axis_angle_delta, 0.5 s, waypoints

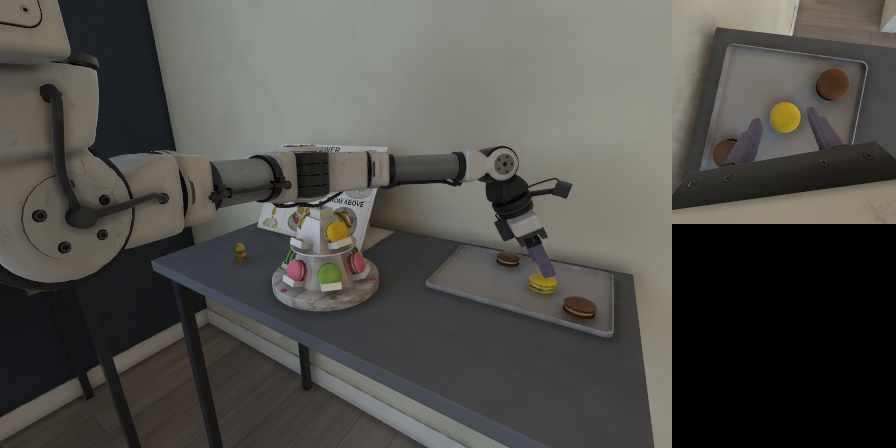R 824 -438 914, 8 -48 -88, -99 -15 -1, 62. Base. Camera 104 -311 1225, 87 38 -32, 39 -92 -5

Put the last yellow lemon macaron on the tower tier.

position: 0.2 -0.8 -4.2; rotation: -0.79 -0.62 0.05 0.6
base: 0.0 0.0 0.0
